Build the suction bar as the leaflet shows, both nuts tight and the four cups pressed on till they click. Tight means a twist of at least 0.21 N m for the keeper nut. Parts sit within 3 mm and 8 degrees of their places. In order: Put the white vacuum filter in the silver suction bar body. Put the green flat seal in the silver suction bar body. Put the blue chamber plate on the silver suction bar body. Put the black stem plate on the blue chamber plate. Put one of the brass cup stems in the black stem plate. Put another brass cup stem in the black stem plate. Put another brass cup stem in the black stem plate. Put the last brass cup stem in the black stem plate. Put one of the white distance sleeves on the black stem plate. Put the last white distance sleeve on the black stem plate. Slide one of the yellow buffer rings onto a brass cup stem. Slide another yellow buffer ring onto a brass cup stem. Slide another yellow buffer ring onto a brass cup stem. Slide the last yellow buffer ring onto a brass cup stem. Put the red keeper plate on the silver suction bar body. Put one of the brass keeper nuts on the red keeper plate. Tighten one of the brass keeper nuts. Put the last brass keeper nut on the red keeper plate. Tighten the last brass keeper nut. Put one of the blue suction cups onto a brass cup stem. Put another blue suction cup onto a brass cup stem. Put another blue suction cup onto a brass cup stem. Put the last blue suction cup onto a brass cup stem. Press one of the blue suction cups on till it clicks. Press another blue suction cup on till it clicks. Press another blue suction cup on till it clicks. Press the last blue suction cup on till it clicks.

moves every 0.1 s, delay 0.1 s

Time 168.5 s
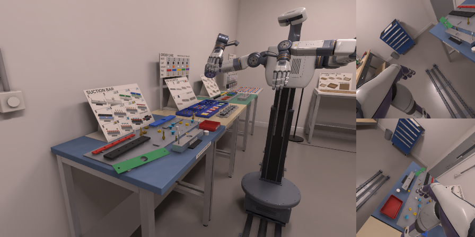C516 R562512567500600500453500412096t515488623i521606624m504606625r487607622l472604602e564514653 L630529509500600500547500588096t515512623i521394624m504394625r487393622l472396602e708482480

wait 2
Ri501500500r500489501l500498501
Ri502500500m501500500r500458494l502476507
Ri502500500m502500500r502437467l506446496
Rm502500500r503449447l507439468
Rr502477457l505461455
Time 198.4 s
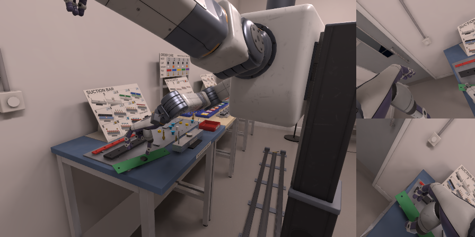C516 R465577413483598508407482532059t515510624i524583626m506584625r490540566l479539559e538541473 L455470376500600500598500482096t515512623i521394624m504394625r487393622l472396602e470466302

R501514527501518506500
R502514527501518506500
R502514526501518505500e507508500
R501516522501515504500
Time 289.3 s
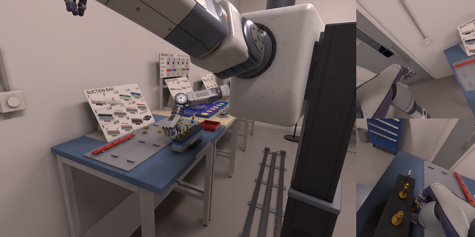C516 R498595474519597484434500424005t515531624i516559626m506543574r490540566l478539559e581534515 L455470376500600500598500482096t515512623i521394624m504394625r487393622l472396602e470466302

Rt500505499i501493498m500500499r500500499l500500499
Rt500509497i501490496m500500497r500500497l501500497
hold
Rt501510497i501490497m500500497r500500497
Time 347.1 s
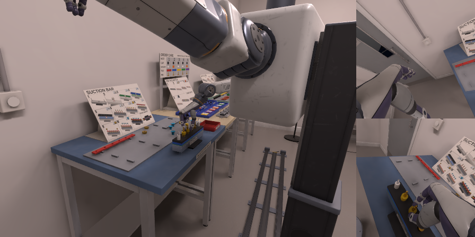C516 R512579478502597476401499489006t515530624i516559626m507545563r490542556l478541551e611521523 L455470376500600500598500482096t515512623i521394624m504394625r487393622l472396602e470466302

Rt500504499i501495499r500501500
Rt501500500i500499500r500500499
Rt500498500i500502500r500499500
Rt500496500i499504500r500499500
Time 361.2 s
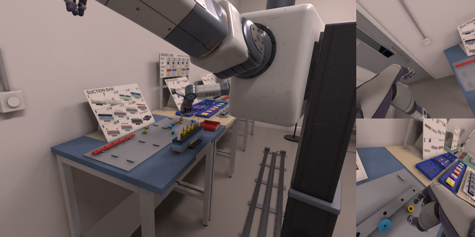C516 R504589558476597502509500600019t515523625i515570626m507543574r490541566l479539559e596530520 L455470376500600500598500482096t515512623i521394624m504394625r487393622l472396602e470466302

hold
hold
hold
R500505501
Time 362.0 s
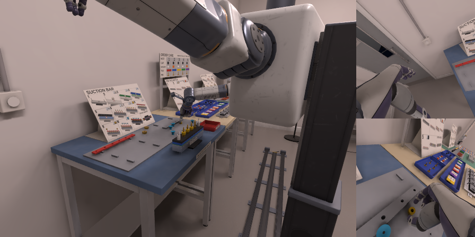C516 R504593560476597503512500599019t515523625i515570626m507543574r490541566l479539559e594532518 L455470376500600500598500482096t515512623i521394624m504394625r487393622l472396602e470466302

hold
R499500500500500501500
Rt500506500i500493500
hold
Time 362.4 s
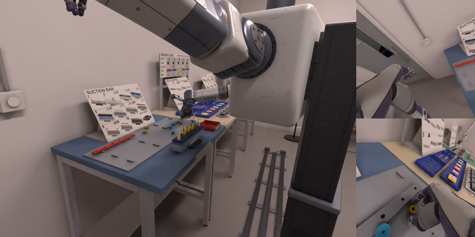C516 R504596560476597503512500599019t515523625i515570626m507543574r490541566l479539559e594533518 L455470376500600500598500482096t515512623i521394624m504394625r487393622l472396602e470466302

Rt500506500i500493500
Rt500505500i501493500
Rt500505500i501493500
Rt500505500
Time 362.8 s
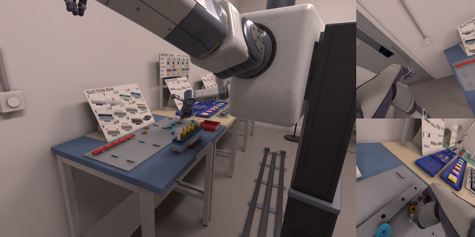C516 R504595560475597503512500599008t515530625i515562626m507543574r490541566l479539559e594533518 L455470376500600500598500482096t515512623i521394624m504394625r487393622l472396602e470466302

Rt501504499i501494498
R500500500t501509497i501490496m500500497r500500498l500501498
Rr500500497l501500497
Rt501512497i501490497m500500497l501500497
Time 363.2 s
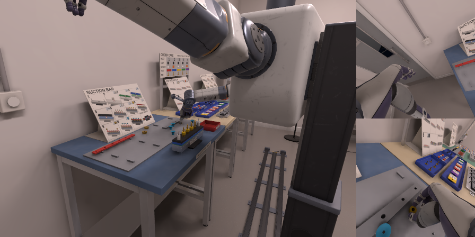C516 R504595560475597503512500599006t515530625i516559626m507543573r490541565l479539559e594533518 L455470376500600500598500482096t515512623i521394624m504394625r487393622l472396602e470466302

Rm500500497r500500497l501500497
Rt501511497m500500497r500500497
hold
Ri502489497m500500497r500500497l500500498
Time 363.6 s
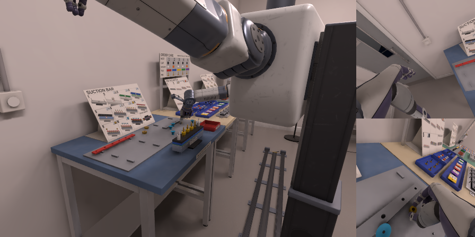C516 R504595560475597503512500599005t515532624i516559626m507544569r490541561l479539555e594533518 L455470376500600500598500482096t515512623i521394624m504394625r487393622l472396602e470466302

R501494499500499500500e502494504
R502483495500498500500
R505475484500493500500m500500497r500501498l500501498
R509475468499486500500
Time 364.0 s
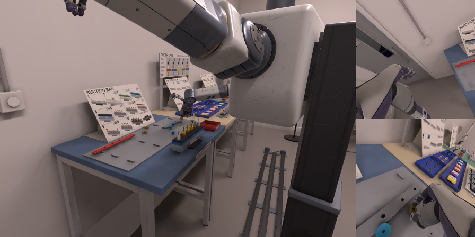C516 R505593560475597503511500599004t514532624i516559626m507544566r490540559l479539553e595531519 L455470376500600500598500482096t515512623i521394624m504394625r487393622l472396602e470466302

R513478457500482500500
R514478452500480500500t502509498m500501498r499501499l500501499
R514479451499480499500
R514478451499479499500e529483502
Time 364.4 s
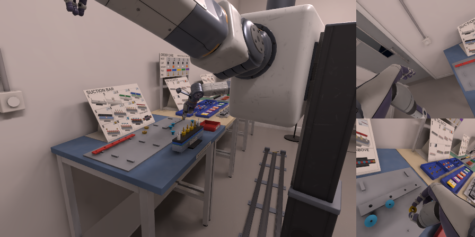C516 R509583544475597498489499599005t514532624i516559626m507544564r490541557l479541551e607527521 L455469376500600500598500482096t515512623i521394624m504394625r487393622l472396602e470466302

R514478450499479500500t502510497i501490497r500501499l500501500e527482502
R514478450499479500500e525483501
R514479450499479500500e523485500
R513478451499479500500
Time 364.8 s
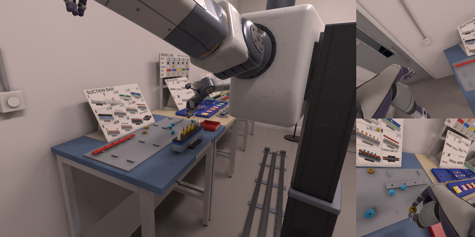C516 R516574524477597491462500592005t515532624i516559626m507545563r490542556l478542551e618520522 L455470376500600500598500482096t515512623i521394624m504394625r487393622l472396602e470466302

R513479452500480500500
R513480454500480500500
R510489461499483500500
R507504474499489500500
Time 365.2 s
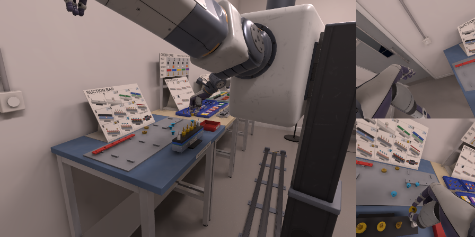C516 R522565505481597485438499578005t515532624i516559626m507545563r490543556l478542551e625515522 L455470376500600500598500482096t515512623i521394624m504394625r487393622l472396602e470466302

R503512487499495500500
R501509496
hold
R500501500
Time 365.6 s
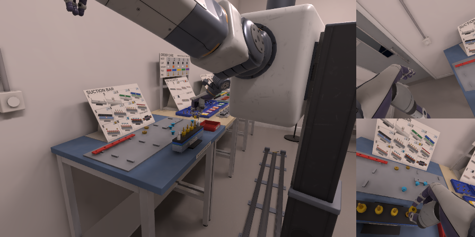C516 R524567497482597483430500571005t515532624i516559626m507545563r490543556l478542551e627516521 L455470376500600500598500482096t515512623i521394624m504394625r487393622l472396602e470466302

hold
hold
R499502502
R498503503501500501500
R498503502
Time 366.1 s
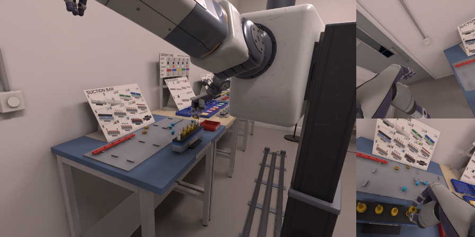C516 R524568498482597482430500571005t515532624i516559626m507545563r490543556l478542551e627516521 L455469376500600500598500482096t515512623i521394624m504394625r487393622l472396602e470466302

hold
hold
hold
R501500499505500504500
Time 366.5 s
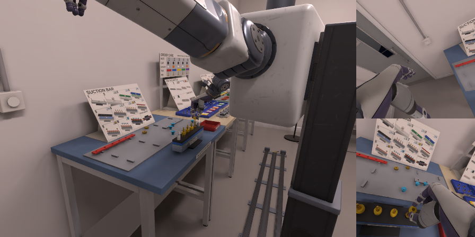C516 R523569498481597483430499571005t515532624i516559626m507545563r490543556l478542551e627516521 L455470376500600500598500482096t515512623i521394624m504394625r487393622l472396602e470466302

R501500499509500507500
R501500498508500505500
hold
hold
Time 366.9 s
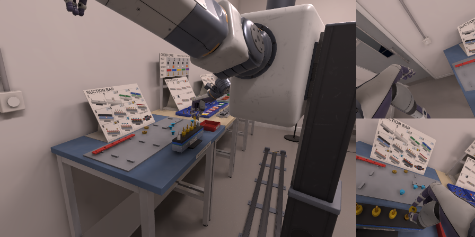C516 R523568498475597492430488571005t515532624i516559626m507545563r490543556l478542551e628518520 L455469376500600500598500482096t515512623i521394624m504394625r487393622l472396602e470466302

hold
hold
R501501500499500501500
R501504500
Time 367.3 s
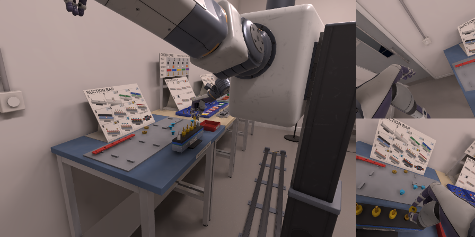C516 R523569498475597492430488571005t515532624i516559626m507545563r490543556l478542551e628518520 L455470376500600500598500482096t515512623i521394624m504394625r487393622l472396602e470466302

R501508500
R500509500
R500509500
hold
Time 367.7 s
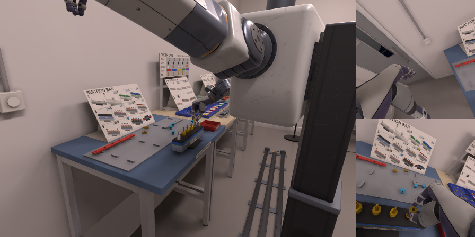C516 R523571498474596491431488571005t515532624i516559626m507545563r490543556l478542551e629519519 L455470376500600500598500482096t515512623i521394624m504394625r487393622l472396602e470466302

hold
R500502500
hold
hold
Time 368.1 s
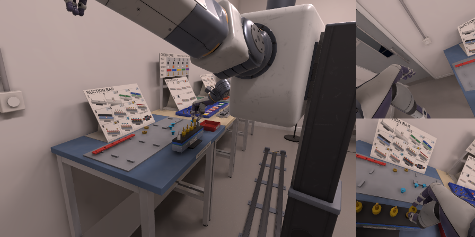C516 R523572498474596491431488571006t515531624i515559626m507545563r490543556l478542551e629519519 L455470376500600500598500482096t515512623i521394624m504394625r487393622l472396602e470466302

hold
R500508500498500498500
R499516501496500496500
R499518501
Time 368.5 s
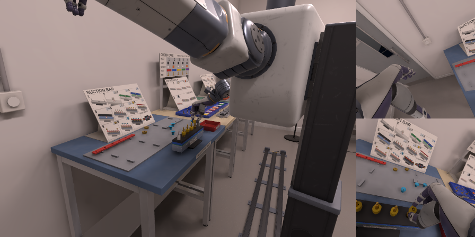C516 R523574498476597490430490571006t515531624i515560626m507545563r490543556l478542551e628519519 L455469375500600500598500482096t515512623i521394624m504394625r487393622l472396602e470466302

R499513500
R500508500e499500501
hold
hold
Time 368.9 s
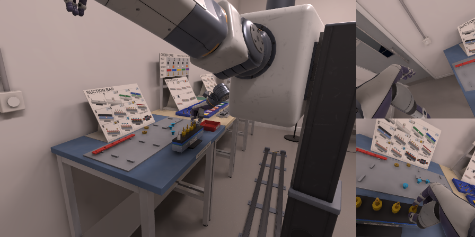C516 R523579498478597488430493571006t515531624i515560626m507545563r490543556l478542551e627521519 L455470376500600500598500482096t515512623i521394624m504394625r487393622l472396602e470466302

hold
hold
Rt501505499i501494498
Rt499500500i500500501
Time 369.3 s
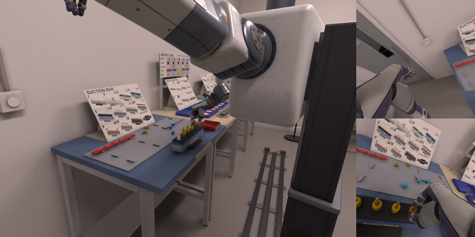C516 R523579498478597488430493571006t515531624i515560626m507545563r490543556l478542551e627521519 L455470376500600500598500482096t515512623i521394624m504394625r487393622l472396602e470466302

Rt500498500i500502500
Rt500496500i500504500
Rt500491500i499511498m500500502r500499502l500499501
Rm500497504r500497503l500500503
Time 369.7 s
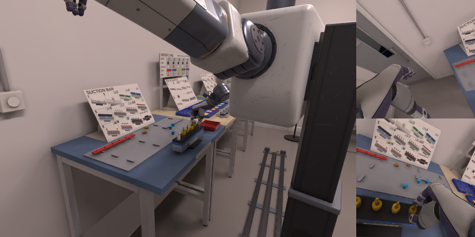C516 R523579498478597488430493571011t515528625i515563627m507545563r490543556l478542551e627521519 L455470376500600500598500482096t515512623i521394624m504394625r487393622l472396602e470466302

Rt500498500i500505499m500499507r500498506l500499503
Rt500502500m500500506r500499504l501498506
Ri500498500m499500506r500500503
Rm499500505r500500502l500500503
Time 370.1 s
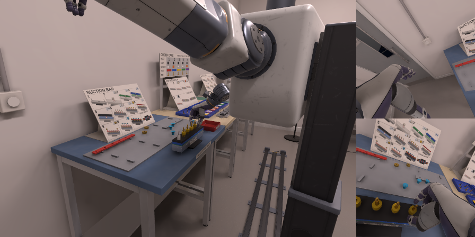C516 R523579498478597488430493571018t515524625i515570625m507543570r490540562l478540556e627521519 L455469376500600500598500482096t515512623i521394624m504394625r487393622l472396602e470466302

Rm500500502r500500502l500500502
Ri500499500m500501502r500500502
Rr500500502
R500498500r500500502
R500488500
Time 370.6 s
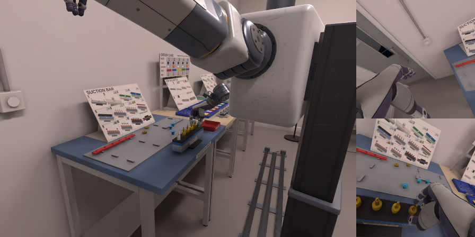C516 R523579498478597488430493571017t515524625i515569625m506543574r490540565l478539559e627521519 L455470376500600500598500482096t515512623i521394624m504394625r487393622l472396602e470466302

R500476500
R500469500
R500471500
R500481500
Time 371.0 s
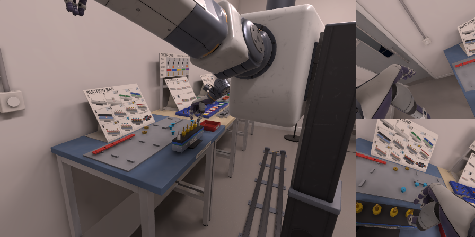C516 R523570498478597488430493571017t515524625i515569625m506543574r490540566l478539559e627518520 L455470376500600500598500482096t515512623i521394624m504394625r487393622l472396602e470466302

hold
hold
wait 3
Rt500496500i500505501m500500504
Rt500485502i502515502m499504521
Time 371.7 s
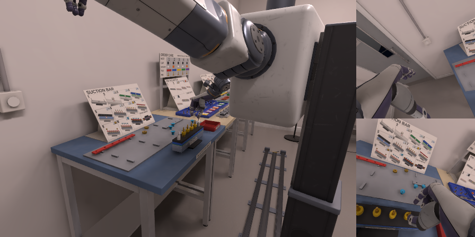C516 R523567498478597488430493571017t515524625i515569625m506543574r490540566l478540559e628516521 L455469376500600500598500482096t515512623i521394624m504394625r487393622l472396602e470466302

Rt500473501i504527501m498525543
Rt500470498i506526499m499548545
Rt500478496i506520496m501556527
Ri505510497m502535508
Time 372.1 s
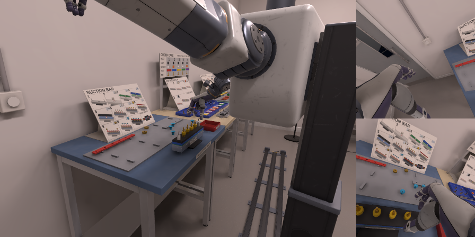C516 R523567498478597488430493571066t515499626i519596627m504566617r490540566l478539559e628516521 L455470376500600500598500482096t515512623i521394624m504394625r487393622l472396602e470466302

Rm501519500
hold
Rm500505500
hold
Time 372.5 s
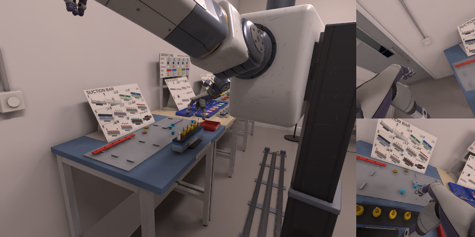C516 R523567498478597488430493571096t515488623i523601626m506605626r490540566l478539559e628516521 L455470376500600500598500482096t515512623i521394624m504394625r487393622l472396602e470466302

Rt500504502i500501500m500498500
R495497498500499500500t500518502i500491500m500488500
R488493497500499499500
R474495494501498498500i500491499m500489500
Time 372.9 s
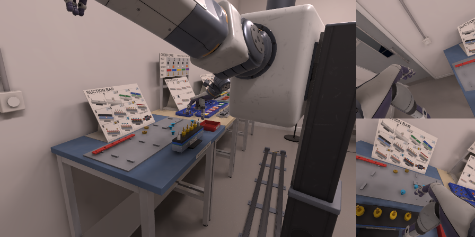C516 R522566498478597488430493571084t515498625i523596626m506599626r490540566l478540559e627516521 L455469376500600500598500482096t515512623i521394624m504394625r487393622l472396602e470466302

R460503490502497498500t500509499i500492499m500489499
R451510486502496497500t500511500i500490500m500488500e442522503
R448512486502496497500t500513500i500488500m500488500e440519499
R448511486503495497500t500511500i500488500m500488500e442516496
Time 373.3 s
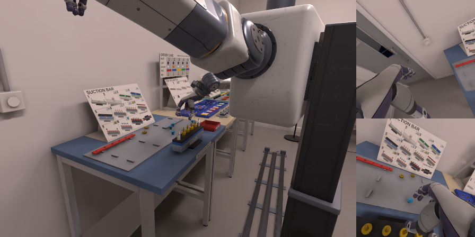C516 R506568493482598489426494567057t515513625i523584626m506585625r490540566l478540559e610524522 L455469376500600500598500482096t515512623i521394624m504394625r487393622l472396602e470466302

R449511486503495497500t500499500i501500500m500499500e443514492
R449511486503496498500t500503499i500498499m500497499r500500499e445511489
R448511486502496498500t500502500i500496500m500495500r500500501
R448512486502496497500i500496500m500497500r500501500
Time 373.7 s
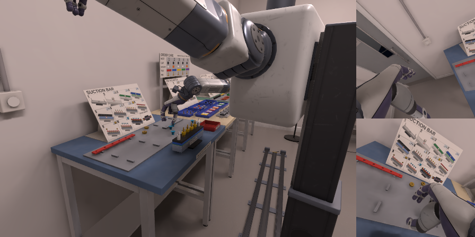C516 R485572487487599492422495562044t515519624i524578625m506578625r490540565l478539559e587529519 L455469376500600500598500482096t515512623i521394624m504394625r487393622l472396602e470466302

R448511486503496497500t500499500i500499500r500500501
R448511486503496498500t500502500i500499500m500499500
R449512486503496498500t500501500m500499500e452498476
R448512486502496498500t500503500
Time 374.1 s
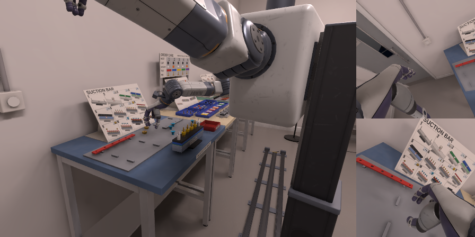C516 R465577481492599494418496558039t515521624i524574625m506575625r490540566l478540559e566531510 L455470376500600500598500482096t515512623i521394624m504394625r487393622l472396602e470466302

R447511486502496498500t500501500m501499500
R448511486503496498500t500503500i500499500m500498500r500500499
R449512486503496498500t500499500m500498500
R450512486502496498500e456488457
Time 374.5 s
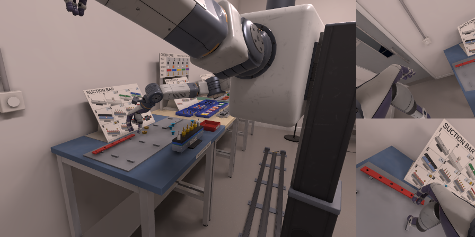C516 R444582475496600497415498553035t515523624i523573625m506573625r490540566l478539559e547530497 L455470376500600500598500482096t515512623i521394624m504394625r487393622l472396602e470466302

R451511487502496498500e454480452
R458511490502497498500r500500501e462482450
R469512493502498499500e472490452
R483511496
